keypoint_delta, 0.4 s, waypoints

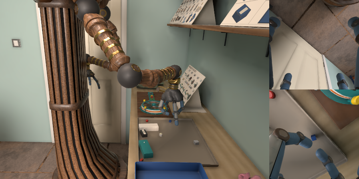R 242 557 1189, 0 100 1, 100 0 6, 19, tips 0 -19 163, 146 0 157, 0 19 163, -144 0 160. L -441 610 1897, 0 100 0, -1 0 -100, 195, tips 0 110 179, 110 0 179, 0 -110 179, -110 0 179. Base. Camera 611, 1 31 95, 100 -2 0

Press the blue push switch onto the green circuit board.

R500506502498500515501500478t500501500i500500500m500501500r497500497 L500500500 B500500500
